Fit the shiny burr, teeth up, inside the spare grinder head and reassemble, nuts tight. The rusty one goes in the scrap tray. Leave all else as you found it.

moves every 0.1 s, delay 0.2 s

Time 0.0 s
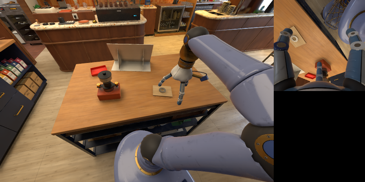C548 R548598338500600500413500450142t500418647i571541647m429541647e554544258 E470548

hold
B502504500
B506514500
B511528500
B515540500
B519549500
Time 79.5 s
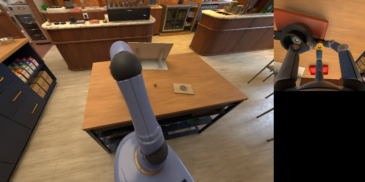C548 R474629390500600500400500509019t500483646i515510646m485508646e490547313 E470548

R500499499501446500500
R500499499501446500500i487488491m517493491e505499501
R500499499500446500500
R500499499500447500500
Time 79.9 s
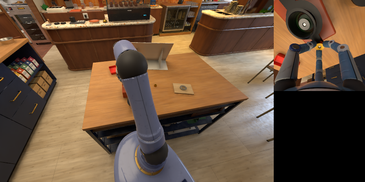C548 R474629390500600500424500435019t500483646i515510646m485508646e494546314 E470548

R500499499500450500500
R500499499500468500500
hold
Rt500511495i489490493m514495493
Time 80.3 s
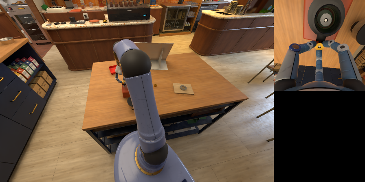C548 R473629390500600500491500400019t500483646i516509646m485508646e497545315 E470548

Rt500509496i491492495m511497495
Rt500507497i493494496m508497496
R500499500500502500500t500502499i497498499m503499499
R500499500500506500500t500499500i500501500m499500500
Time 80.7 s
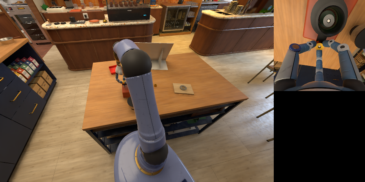C548 R473629390500600500492500400019t500482646i516509646m485508646e497545315 E470548

R500499500500514500500t500499500i501500500m499500500
R501500500500523500500t500498500i501501500m499501500
R501500500500535500500i501501499m498501499
R500500500500546500500t500498499i501501499
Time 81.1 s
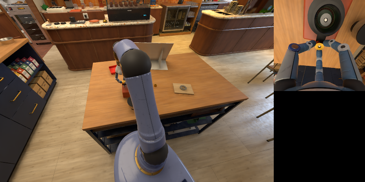C548 R473629390500600500477500403023t500480647i518510647m483509647e497545315 E470548

R500500500500551500500t500499500
R500500500499552500500t500499500m499500500e489501497
R500499500499552500500i501500501m499501501
R500499500500552500500t500499500
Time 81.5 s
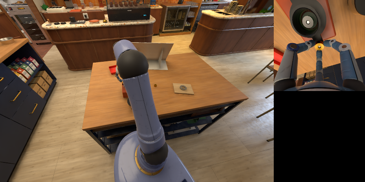C548 R474629390500600500416500446027t500478646i519511646m482510646e493546314 E470548

R501500500500552500500
R501500500500552500500
R500500501500551500500
R500499500500552500500
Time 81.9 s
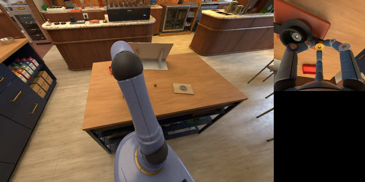C548 R474629390500600500402500520029t500478646i520511647m481511646e490546313 E470548

R501499500499553500500
R501500500499552500500e487505498
R501500500500552500500
R500500500500548500500
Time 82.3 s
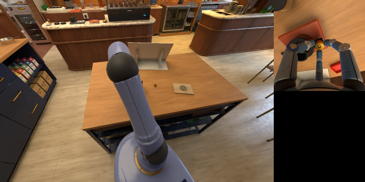C548 R474629390500600500444500583029t500478646i520511647m481511647e485548312 E470548

R500500500500531500500
R500500501500511500500
R500499500
hold
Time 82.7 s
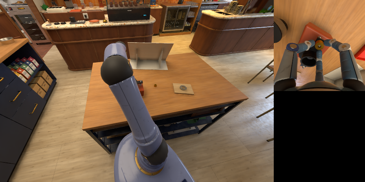C548 R474629390500600500487500599029t500478646i520511647m481511647e483548311 E470548

Rt500502500i497499500m502499500
R500500500500498500500t500505500i495498500m504498500
R500500500500497500500i495497500m504498500
R500500500500497500500t500505500i498499500m504498500
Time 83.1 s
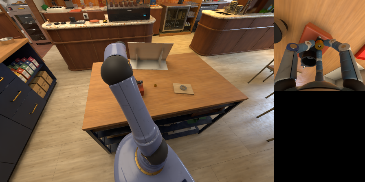C548 R474629390500600500486500599025t500479646i518510647m482510647e483548311 E470548

R500500500500496500500t500503499i496497498m503498499
R500500500500493500500t500507496i489493494m509495495
R500500500500487500500t500509495i487492493m511494494
R500500500500471500500i489492493
